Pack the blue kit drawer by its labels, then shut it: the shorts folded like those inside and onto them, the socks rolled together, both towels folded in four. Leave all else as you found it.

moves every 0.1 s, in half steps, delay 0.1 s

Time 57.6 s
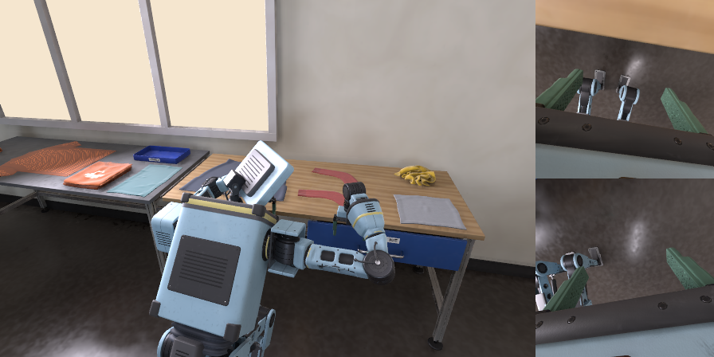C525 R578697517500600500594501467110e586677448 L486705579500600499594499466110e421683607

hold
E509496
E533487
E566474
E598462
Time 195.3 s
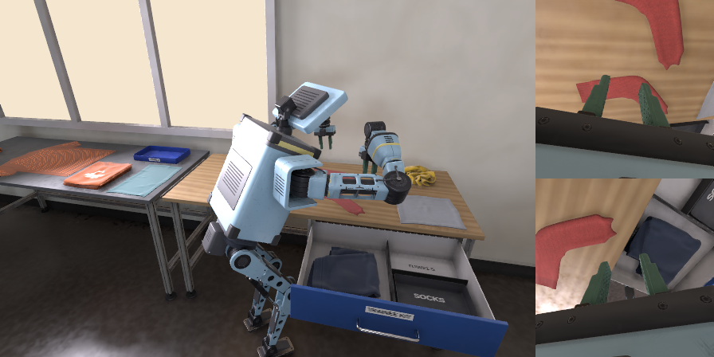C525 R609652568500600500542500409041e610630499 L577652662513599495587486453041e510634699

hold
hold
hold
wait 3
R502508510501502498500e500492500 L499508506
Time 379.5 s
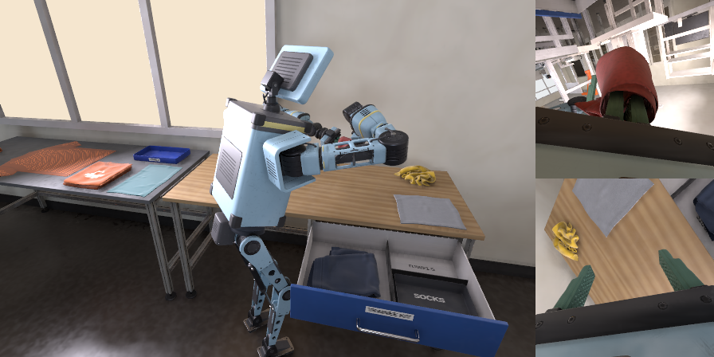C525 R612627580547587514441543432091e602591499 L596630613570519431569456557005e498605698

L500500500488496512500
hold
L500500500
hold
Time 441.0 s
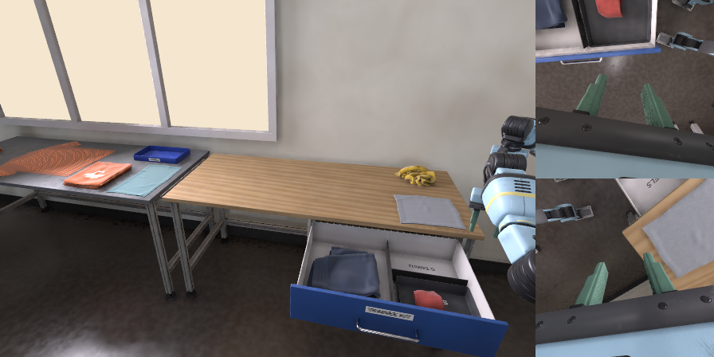C525 R725639529500600500423500564051e788617559 L657638443500600500584500446049e641616375

B510461519
B510461519
B510462519
B510463519
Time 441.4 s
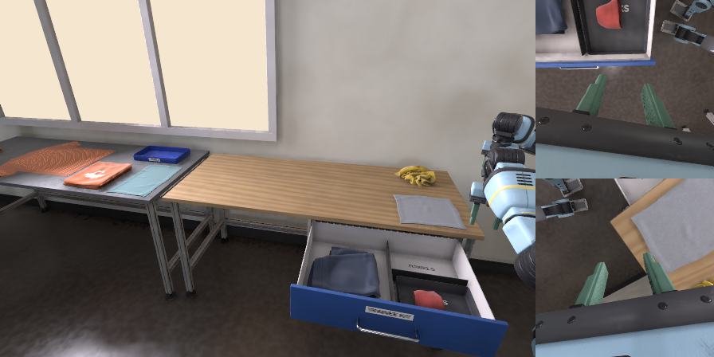C525 R726639541500600500420500559051e787617572 L662638452500600500587500451049e649617381

B510463518
B509463518
B509464518
B509465517
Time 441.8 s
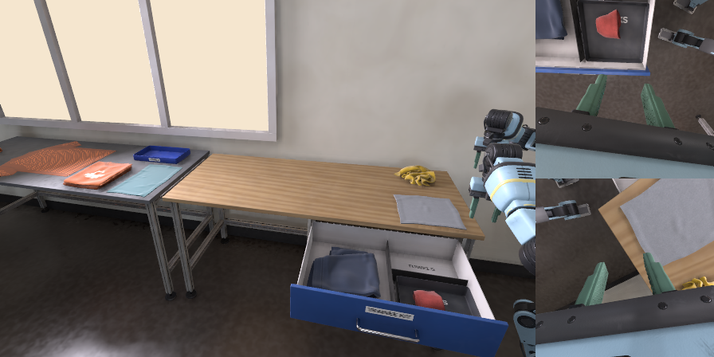C525 R726639555500600500416500554051e784617592 L668638462500600500590500457049e660617392

B509466517
B509467517
B508469516
B508470515
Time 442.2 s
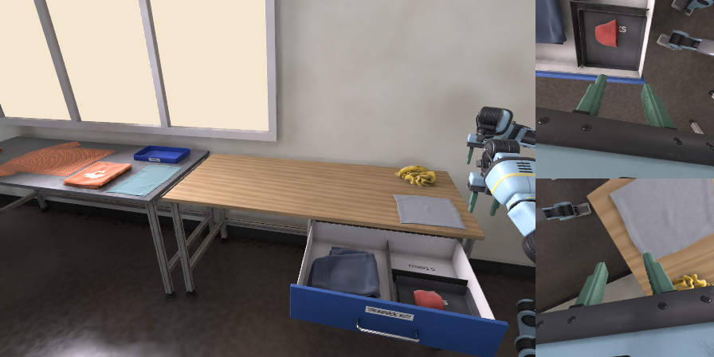C525 R725639567500600500413500550051e781617606 L672638471500600500592500461049e668616400

B508470514
B507471514
B507472514
B507474513
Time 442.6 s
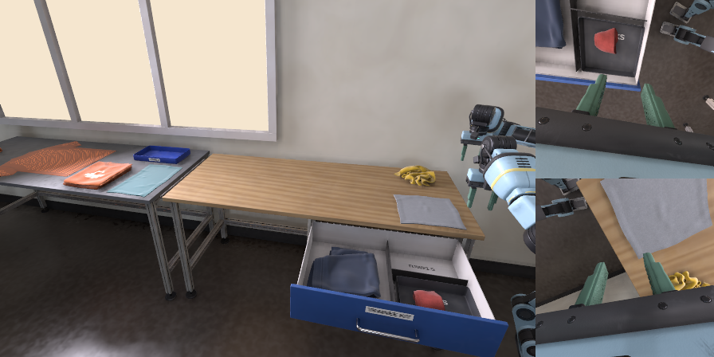C525 R724639577500600500411500546051e778617618 L675638478500600500594500465049e674617408

B506476512
B506477512
B506478511
B505479510
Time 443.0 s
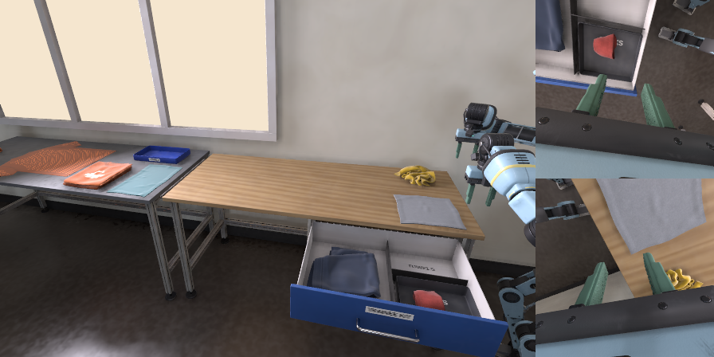C525 R722639583500600500410500543051e776617626 L677638484500600500595500468049e678616413

B504481509
B504483509
B504484508
B504486507
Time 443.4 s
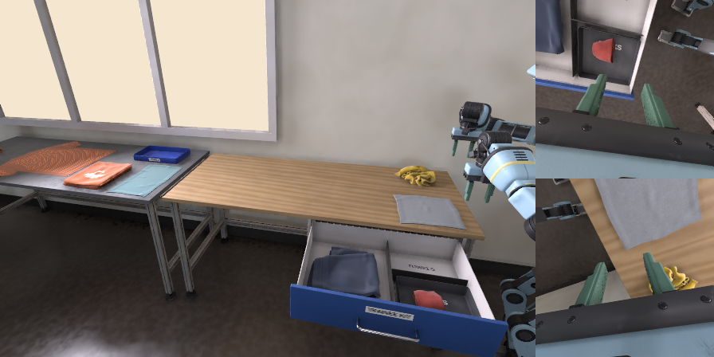C525 R721639590500600500409500540051e774617634 L679638489500600500596500471049e682616418

B503488506
B503489505
B502490505
B502492504
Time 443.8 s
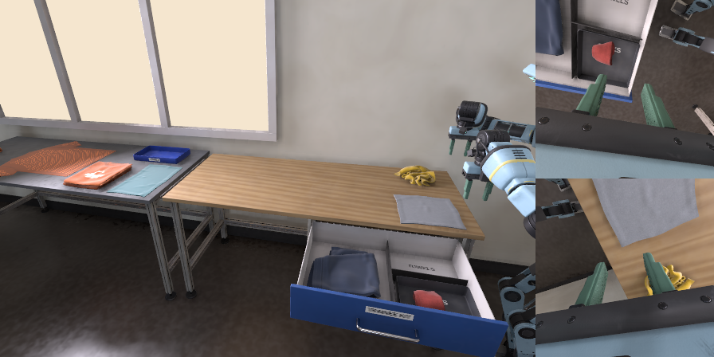C525 R720639594500600500408500539051e771617640 L680638492500600500596500473049e685616422

B501495503
B501497502
B501498501
hold
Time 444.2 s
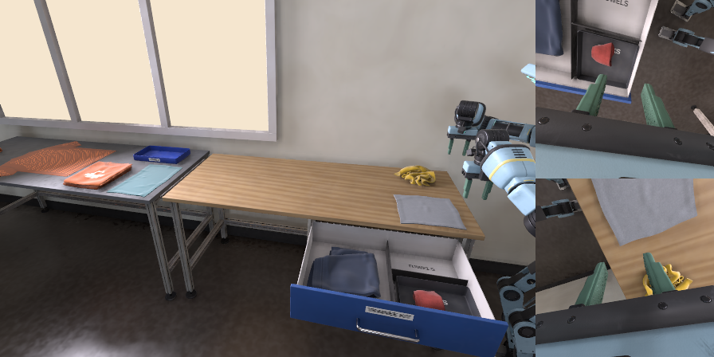C525 R720639595500600500407500538051e771617642 L680638493500600500596500474049e685616423

B500499500
B500498501
B500497501
B501497501
